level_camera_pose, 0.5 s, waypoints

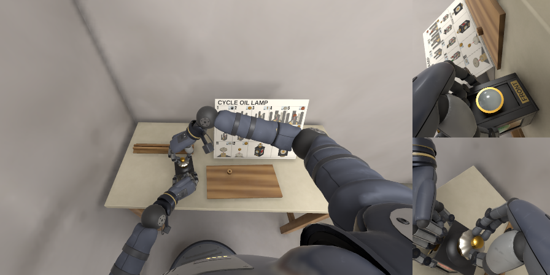R -94 549 336, 0 100 1, -98 1 -20, 20, tips 15 29 124, 24 64 125, 6 65 125, -10 40 64, -21 39 57. L -90 635 301, -17 45 88, -98 0 -19, 44, tips 14 -7 124, 14 -88 125, 6 -45 63, -10 -43 56, -22 -41 51. Camera 708, 0 78 63, 100 0 0
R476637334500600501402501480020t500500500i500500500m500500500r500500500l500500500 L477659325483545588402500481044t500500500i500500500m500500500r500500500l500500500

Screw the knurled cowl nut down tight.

R476637334500600500459500409013t501504499i499496500m500497499r500500502l501500502 L477659325483545588402500481029t502479498i503522499
